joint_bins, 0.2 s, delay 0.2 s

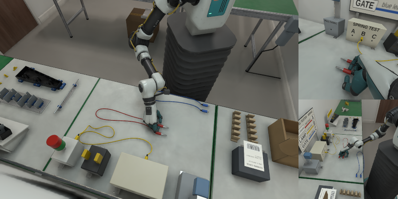R joints -21 30 111 18 -43 52, 386 -329 803, 22 39 -89, 88 -48 0, 10, tips 18 30 106, 18 65 107, 6 44 74, -10 40 66, -22 39 59. Torso joints 390. Base. Camera 723 -461 1587, -54 12 -83, 22 98 0

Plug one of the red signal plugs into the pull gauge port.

128 128 128 128 128 128 26 128 128 128 128 128 128 128 128 128 128 128 128 128 128 128 128 128 128 128
